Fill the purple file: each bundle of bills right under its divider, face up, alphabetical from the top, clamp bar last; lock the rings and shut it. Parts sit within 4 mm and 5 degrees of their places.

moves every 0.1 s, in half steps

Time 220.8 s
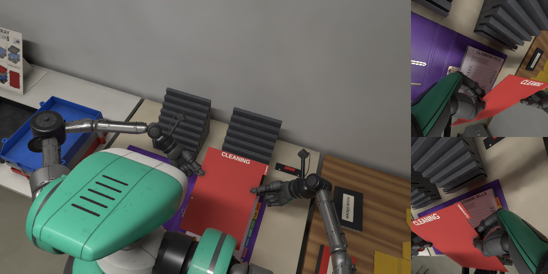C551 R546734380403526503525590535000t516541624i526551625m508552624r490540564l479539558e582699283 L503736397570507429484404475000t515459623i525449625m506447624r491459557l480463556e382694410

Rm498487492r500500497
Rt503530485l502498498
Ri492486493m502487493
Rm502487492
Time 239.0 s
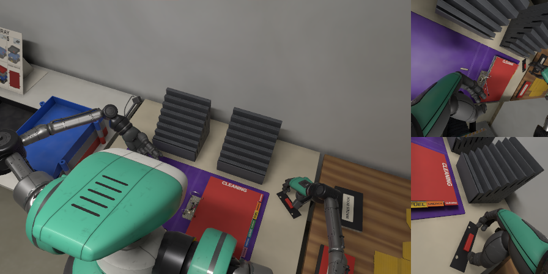C551 R589771393499600501461499592055t515511624i523581625m506582625r490540566l478539559e582711291 L463731413570507429484404475007t514465624i524442626m506442625r490460566l479461560e355695392

R500512498500498500500
R501524496500494500500
R501534496
R500534498500496500500
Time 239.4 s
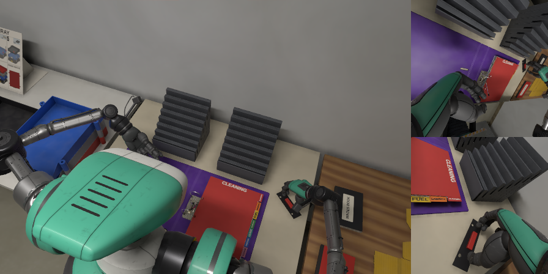C551 R589776393499600501458499591055t515511624i523581625m506582625r490540566l478539559e581713292 L463731413570507429484404475007t514465624i524442626m506442625r490460566l479461560e355695392

R500530498
R500522500
R500512500
hold
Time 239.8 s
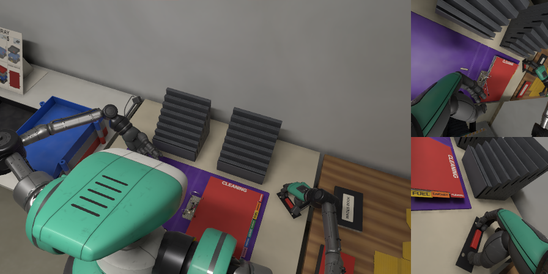C551 R589780393499600501457499590055t515511624i523581625m506582625r490540566l478539559e581715292 L463731413570507429484404475007t514465624i524442626m506442625r490460566l479461560e355695392

hold
Rt500505500i500495500m500495500
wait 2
Rt500505500i500495500m500496500
Rm500496500
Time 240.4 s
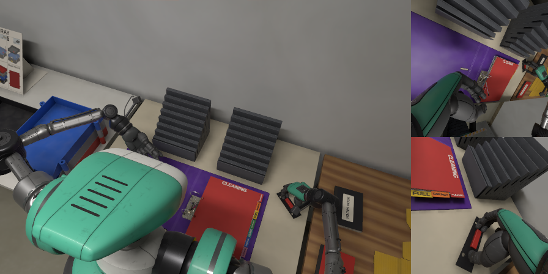C551 R589779393499600501457499590047t515515625i523577625m506577625r490540566l478539559e581715292 L463731413570507429484404475007t514465624i524442626m506442625r490460566l479461560e355695392

Rt500504500i500501500m500501500
Rt500505500i500502500
hold
Rt500505500
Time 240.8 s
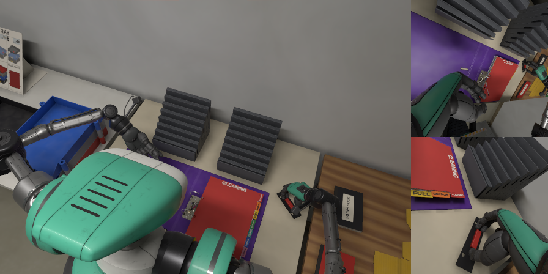C551 R589779393499600501457499590044t515519625i524577625m506578625r490540566l478539559e581715292 L463731413570507429484404475007t514465624i524442626m506442625r490460566l479461560e355695392

Rt500505500
Rt500505500
Rt500504499i500498500m500498500r500500499
R500504500500500500500t501511498i500494500m500494499r500500497l501501498
Rt502518496i499490499m500490498
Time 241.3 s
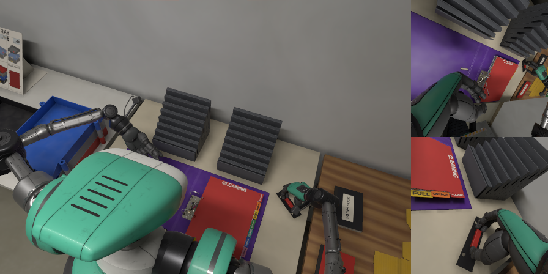C551 R589779393499600501457499590040t515522624i524577625m506577625r490541565l479539558e581715292 L463731413570507429484404475007t514465624i524442626m506442625r490460566l479461560e355695392

Rt502519495i499489498r500500497l501501497
Rt502520495i499489498m500490498r500500497
Rr500500497l500500498
Rr500500497l500500498
Rr500500497l500500498
